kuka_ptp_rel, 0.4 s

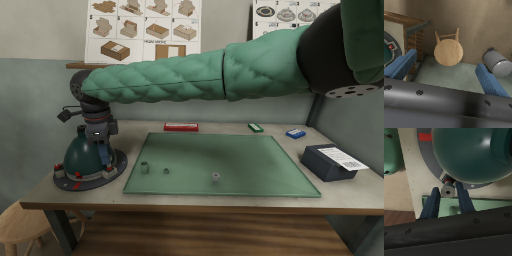R joints 56 24 -88 92 58 -80 144, 693 28 80, 0 0 -100, 95 30 0, 31. L joints 19 70 -30 124 69 -93 42, 572 438 296, 0 0 -100, 0 100 0, 110. Torso joints 930. Base. Camera 256 -224 401, 90 -1 -44, 1 -100 3

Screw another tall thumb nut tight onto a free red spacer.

R: PTP_REL {A1 5.68, A2 -0.12, A3 -7.53, A4 0.40, A5 3.88, A6 4.48, A7 -45.73}
L: PTP_REL {A1 0.00, A2 0.05, A3 0.03, A4 0.06, A5 0.05, A6 -0.01, A7 0.03}
